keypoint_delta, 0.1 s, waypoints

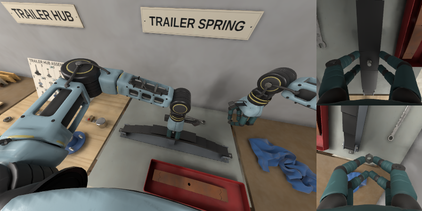R 358 416 266, 0 100 0, -5 0 100, 12, tips 19 -14 130, 19 14 131, -19 5 128, -19 -7 128. L 74 478 238, 0 100 0, -23 0 -97, 39, tips 19 28 131, 19 -27 131, -19 -27 131, -19 28 131. Base. Camera 607, 0 76 65, 100 0 0

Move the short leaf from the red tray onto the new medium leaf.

R500500500500499512501499488t499507497i500488495m500497498r500503498 L500511500504499514497499485t500481494i500528490m500528490r500471489 B500500500
